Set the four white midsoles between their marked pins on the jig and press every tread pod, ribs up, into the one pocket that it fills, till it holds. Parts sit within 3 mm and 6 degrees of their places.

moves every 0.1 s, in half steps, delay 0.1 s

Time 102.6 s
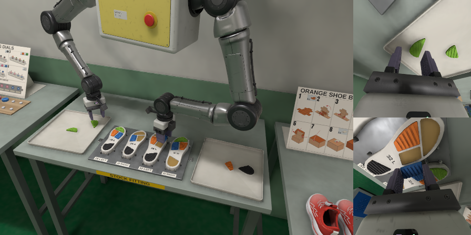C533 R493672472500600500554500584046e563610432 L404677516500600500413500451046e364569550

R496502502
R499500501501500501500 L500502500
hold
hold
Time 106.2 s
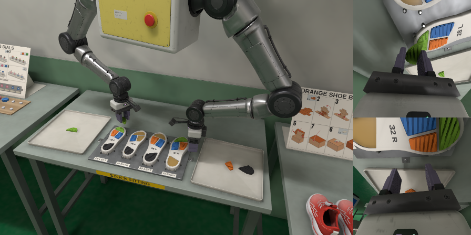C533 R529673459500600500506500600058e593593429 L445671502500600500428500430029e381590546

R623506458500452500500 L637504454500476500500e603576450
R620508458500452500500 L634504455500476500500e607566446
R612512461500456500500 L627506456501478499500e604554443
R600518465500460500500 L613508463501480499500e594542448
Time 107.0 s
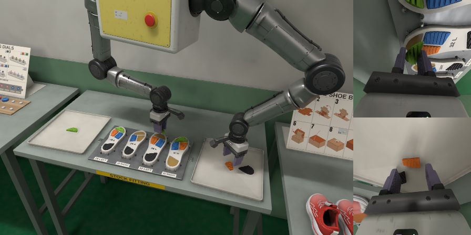C533 R568678446500600500455500589058e613568424 L488673488500600500449500414029e418612528

L500500500500500500500
hold
hold
hold
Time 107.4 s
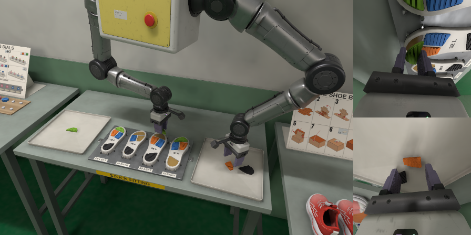C533 R568678445500600500454500589058e613567424 L489673488500600500449500414029e419612527

R497518500 L499514499
R494534500 L499528499
R493540499 L496530499
R496532499 L497522500
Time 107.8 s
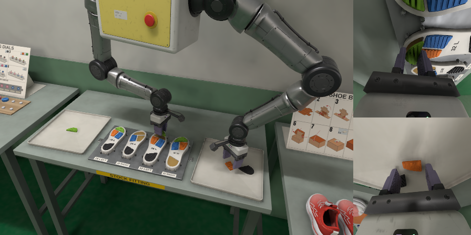C533 R567683445500600500454500589058e612570425 L488677487500600500449500414029e419613527

R500520500 L500514500
R501512501500500500471 L501510501
L501508499
R500502500 L500506500500500500510
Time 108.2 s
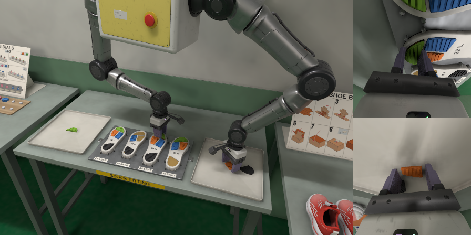C533 R567687445500600500454500589058e610573426 L488680487500600500449500414031e419613526

L500504500500500500508
hold
hold
hold
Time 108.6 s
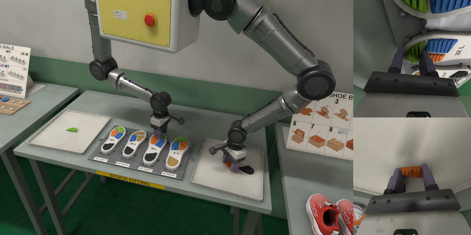C533 R567687446500600500454500589043e610574426 L489680488500600500449500414040e419613526

hold
L497500497
L497496497
L501490501
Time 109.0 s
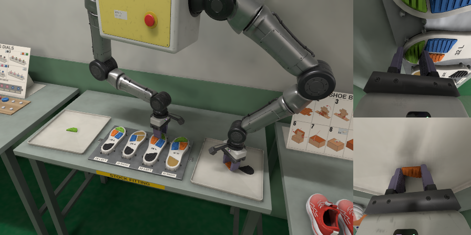C533 R567687445500600500454500589039e610574426 L488680487500600500449500414040e419613526

L511488515
L518492525
L517500523
L512508514
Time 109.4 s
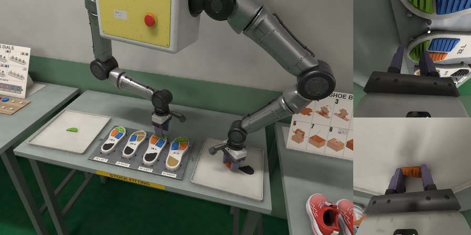C533 R567687445500600500454500589039e610574426 L490678490500600500449500414040e420613527

L506514508
L502516504
L500516500
L500520500
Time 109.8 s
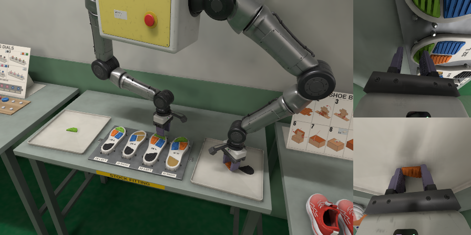C533 R567687445500600500454500589039e610573426 L492680492500600499449499414040e421613528

L499522501
hold
hold
R501486499 L500502500
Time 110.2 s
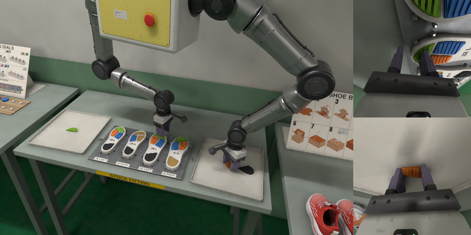C533 R567687445500600500454500589039e610573426 L492680492499600498449498414040e422613528

R499470499 L497486500
R489444503500502500500 L485472502504498498500
R471430511500504500500 L466466504
R440440521500508500500 L434474507501494499500e440482518
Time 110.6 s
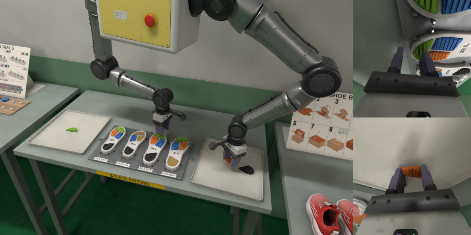C533 R566679446500600500455500589039e612570424 L490677492500600500450500413040e420613528

R412462531500510500500 L404484507500490500500
R388480539500512500500e467562530 L377492510500488500500
R380490542500514500500e454580539 L369496510500490500500
R379496543500516500500e442586539 L367500511500490500500
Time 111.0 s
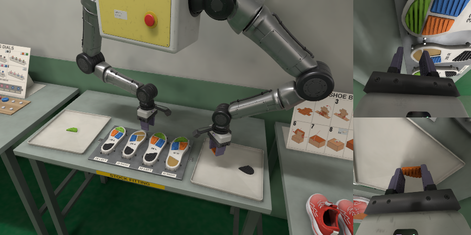C533 R547671452500600500462500593039e609574426 L469673494500600500456500410040e404608532

R379498543500516500500e431586537 L367500511500488500500
R379500541500514500500e422584537 L366500510500488500500
R379500541500514500500e414580538 L366500510500488500500
R380500542500514500500e408576538 L367500511500488500500
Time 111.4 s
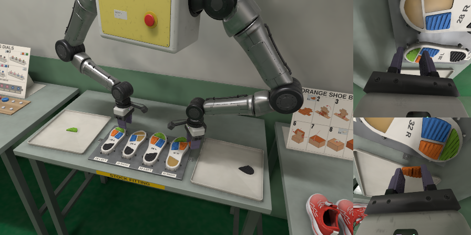C533 R523671461500600500472500596039e596592434 L442673496500600500463500407040e381595535

R380500542500516500500e401568537 L366500510500488500500
R380500542500516500500 L366502510500488500500
R380500542500514500500 L366504510500488500500
R380502542500514500500 L366506513501488501500
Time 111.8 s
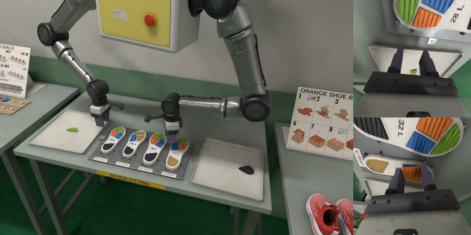C533 R498671469500600500483500599039e576606441 L415673498500600500471500404040e364579537

R380504542500514500500 L367508511501488501500
R388506539500514500500 L377514510500488500500
R401508534501512501500 L390518508500490500500
R428508526501510501500 L420518508500494500500
